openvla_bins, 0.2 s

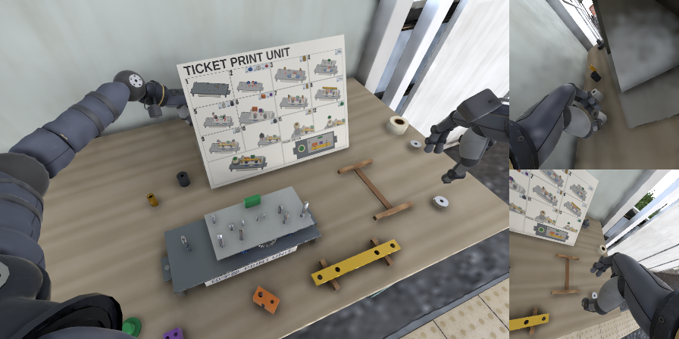R 329 -15 434, 0 64 77, 14 -76 63, 54, tips 15 12 124, 24 81 125, 6 81 125, -10 40 66, -21 39 59. L -170 -151 770, 21 52 83, -83 55 -13, 14, tips 15 -31 124, 24 -60 125, 6 -60 125, -10 -40 63, -21 -39 57. Base. Head 18 50. Camera 1378, 0 -64 -77

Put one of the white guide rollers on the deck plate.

128 128 128 128 128 128 143 128 128 128 128 128 128 128 128 128 128 128 128 128 128 128 127 125 121 128 128 128 1 128 128 128 128 129 127 128 129 128 128 128 127 128 128 127 128 128 128 128 128
